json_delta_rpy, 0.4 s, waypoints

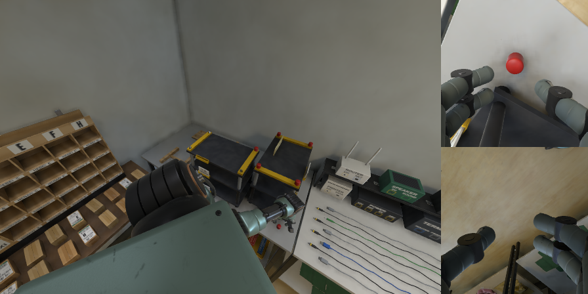R 227 -302 951, 9 -15 -98, 21 97 -12, 36, tips 0 -27 145, 12 26 147, -12 26 147. L 533 275 866, 11 7 -99, -88 47 -6, 38, tips 0 28 146, 12 -27 147, -12 -27 146. Base. Head 65 40. Camera 88 77 1695, 32 69 -64, 91 -42 0

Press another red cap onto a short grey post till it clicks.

{"right": {"position": {"x": 0.1, "y": 0.0, "z": 0.0}, "rotation": {"roll": -0.1, "pitch": 0.1, "yaw": 0.0}, "grip": 0.29, "thumb": {"thumb_x": 0.0, "thumb_y": -0.3, "thumb_z": 0.1}, "index": {"index_x": 0.0, "index_y": 0.5, "index_z": 0.1}, "middle": {"middle_x": 0.0, "middle_y": 0.5, "middle_z": 0.1}}, "left": {"position": {"x": -1.7, "y": -0.4, "z": -43.2}, "rotation": {"roll": -0.2, "pitch": 0.8, "yaw": -0.5}, "grip": 0.31, "thumb": {"thumb_x": 0.0, "thumb_y": 0.0, "thumb_z": 0.1}, "index": {"index_x": 0.0, "index_y": -0.2, "index_z": 0.2}, "middle": {"middle_x": 0.0, "middle_y": -0.6, "middle_z": 0.1}}, "base": {"forward": 0.1, "left": -0.1, "turn_left": 0.0}}
